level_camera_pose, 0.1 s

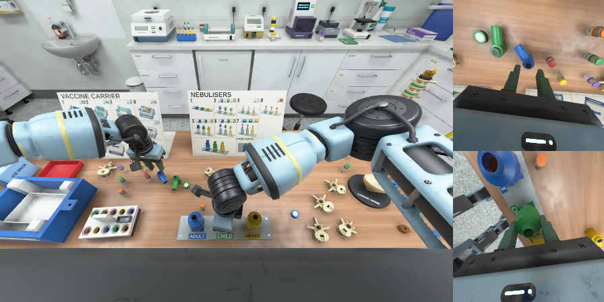R -4 511 141, -2 100 -1, 17 1 98, 44. L -283 514 338, 0 100 0, -99 0 11, 33. Base. Head 0 50. Camera 593, 0 77 64, 100 0 0
R499628285498600499517501598044 L429628334500600500401500511033 B500500500 E500500

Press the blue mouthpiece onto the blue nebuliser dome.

R499628285498600499523501597038
